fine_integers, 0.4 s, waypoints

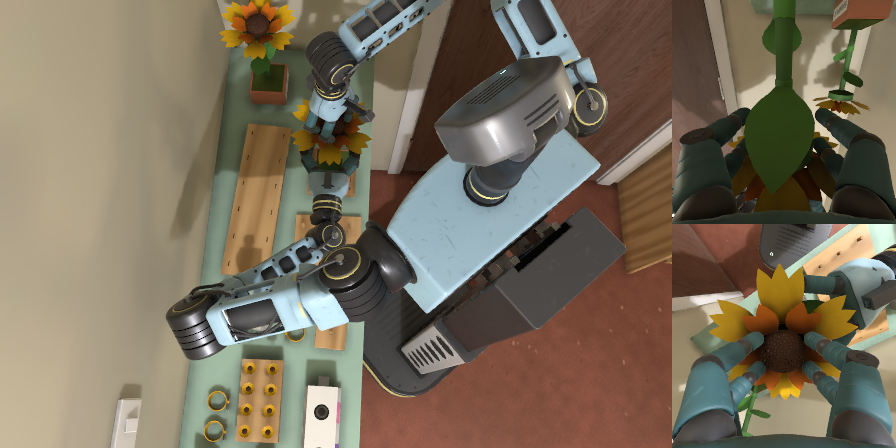R 376 36 277, 0 0 -100, -28 96 0, 41, tips 19 -28 130, 19 29 130, -19 29 131, -19 -29 131. L 370 43 216, 74 -67 0, 67 74 0, 65, tips 19 40 131, 19 -41 131, -19 -42 131, -19 41 131. Base. Camera -38 364 1284, 23 -19 -95, -63 -78 0
37629,3637,27686,-4484,31093,-38,4109,1924,-2849,13030,1857,2880,13046,-1857,2866,13079,-1857,-2893,13099,36989,4299,21598,5744,14983,-5782,6509,1857,4006,13122,1857,-4123,13135,-1857,-4172,13118,-1857,4138,13119,0,0,0

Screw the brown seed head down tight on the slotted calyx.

37624,3569,28239,-5360,30964,-45,4169,1924,-2853,13028,1857,2914,13039,-1857,2902,13074,-1857,-2918,13094,37000,4308,21599,5742,14985,-5782,4831,1857,3571,13063,1857,-3384,13082,-1857,-3299,13076,-1857,3276,13079,0,5,1
